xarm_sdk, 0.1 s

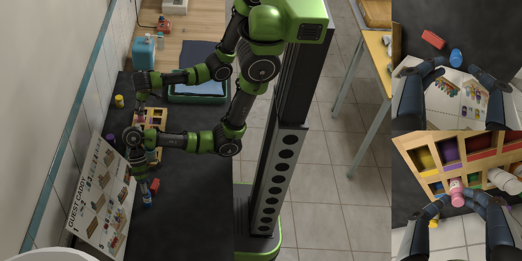R 531 -107 101, 17 3 -99, 13 99 5, 23, tips 0 -20 145, 12 20 147, -12 21 146. L 448 341 125, -9 -2 -100, -25 97 0, 43, tips 0 31 145, 12 -29 147, -12 -29 146. Base. Camera 234 1195 1416, 2 -67 -74, -100 -5 2
right.set_servo_cartesian([531.1, -107.1, 100.8, 176.9, 9.4, 172.0])
right.set_gripper_position(157)
right.move_thumb(0.0, -20.0, 145.5)
right.move_index(11.5, 19.6, 146.7)
right.move_middle(-11.5, 20.9, 146.3)
left.set_servo_cartesian([448.4, 340.5, 124.8, -179.9, -5.3, -165.5])
left.set_gripper_position(288)
left.move_thumb(0.0, 30.6, 145.2)
left.move_index(11.5, -29.3, 146.7)
left.move_middle(-11.5, -29.2, 146.2)
base.move(0.0, 0.0, 0.0)

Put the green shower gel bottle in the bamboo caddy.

right.set_servo_cartesian([531.1, -107.2, 100.9, 176.9, 9.4, 172.0])
right.set_gripper_position(246)
right.move_thumb(0.0, -27.1, 145.4)
right.move_index(11.5, 25.8, 146.6)
right.move_middle(-11.5, 26.7, 146.2)
left.set_servo_cartesian([448.4, 340.4, 124.9, -179.9, -5.2, -165.5])
left.set_gripper_position(290)
left.move_thumb(0.0, 29.9, 145.2)
left.move_index(11.5, -29.2, 146.7)
left.move_middle(-11.5, -29.0, 146.2)
base.move(0.1, 0.1, 0.0)
